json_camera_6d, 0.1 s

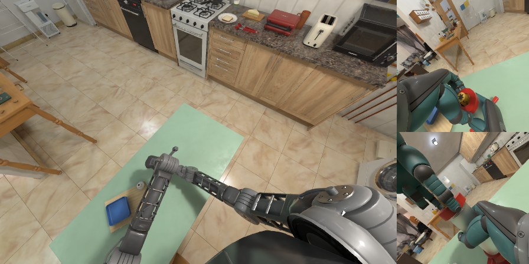R -258 225 804, -92 38 3, -33 -84 42, 0, tips 15 41 121, 21 59 122, 4 49 122, -12 57 119. L -224 181 742, 0 45 89, 96 25 -12, 51, tips 15 -13 124, 24 -81 125, 6 -78 125, -10 -43 56. Base. Camera 1740, 0 -44 -90
{"right": {"position": [-0.258, 0.225, 0.804], "rotation": [-0.187, -0.379, -0.906, -0.334, -0.843, 0.422], "gripper": 0.000, "thumb": [0.015, 0.041, 0.121], "index": [0.021, 0.059, 0.122], "middle": [0.004, 0.049, 0.122], "ring": [-0.012, 0.057, 0.119]}, "left": {"position": [-0.224, 0.181, 0.742], "rotation": [0.279, -0.858, 0.431, 0.960, 0.250, -0.122], "gripper": 0.051, "thumb": [0.015, -0.013, 0.124], "index": [0.024, -0.081, 0.125], "middle": [0.006, -0.078, 0.125], "ring": [-0.010, -0.043, 0.056]}, "base": [0.000, 0.000, 0.000]}

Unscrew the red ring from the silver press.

{"right": {"position": [-0.258, 0.225, 0.804], "rotation": [-0.192, -0.377, -0.906, -0.333, -0.844, 0.422], "gripper": 0.000, "thumb": [0.018, 0.063, 0.112], "index": [0.021, 0.052, 0.120], "middle": [0.005, 0.044, 0.120], "ring": [-0.012, 0.055, 0.118]}, "left": {"position": [-0.224, 0.184, 0.745], "rotation": [0.312, -0.845, 0.434, 0.950, 0.279, -0.140], "gripper": 0.051, "thumb": [0.015, -0.011, 0.124], "index": [0.024, -0.083, 0.125], "middle": [0.006, -0.080, 0.125], "ring": [-0.010, -0.043, 0.056]}, "base": [0.000, 0.000, 0.000]}
